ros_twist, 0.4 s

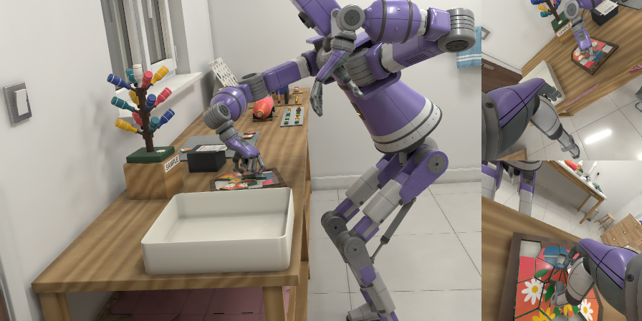R 467 143 30, 8 -6 -100, -81 58 -10, 21, tips 17 21 107, 18 71 108, 6 45 63, -10 42 56. L 231 412 285, -27 18 -94, -94 16 30, 96, tips 15 12 123, 21 -106 124, 4 -106 125, -12 -107 122. Base. Camera 669 1820 560, -10 -96 -27, -99 14 -11

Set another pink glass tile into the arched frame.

right_twist: {linear: {x: 0.006, y: 0.002, z: -0.011}, angular: {x: 0.00, y: 0.00, z: 0.02}}
right_gripper: {position: 0.007}
right_thumb: {thumb_x: 0.000, thumb_y: 0.000, thumb_z: 0.000}
right_index: {index_x: 0.000, index_y: 0.000, index_z: 0.000}
right_middle: {middle_x: 0.000, middle_y: 0.000, middle_z: 0.000}
right_ring: {ring_x: 0.000, ring_y: 0.000, ring_z: 0.000}
left_twist: {linear: {x: 0.000, y: 0.000, z: 0.000}, angular: {x: 0.00, y: 0.00, z: 0.00}}
left_gripper: {position: 0.096}
left_thumb: {thumb_x: 0.000, thumb_y: 0.000, thumb_z: 0.000}
left_index: {index_x: 0.000, index_y: 0.000, index_z: 0.000}
left_middle: {middle_x: 0.000, middle_y: 0.000, middle_z: 0.000}
left_ring: {ring_x: 0.000, ring_y: 0.000, ring_z: 0.000}
cmd_vel: {linear: {x: 0.000, y: 0.000}, angular: {z: 0.000}}
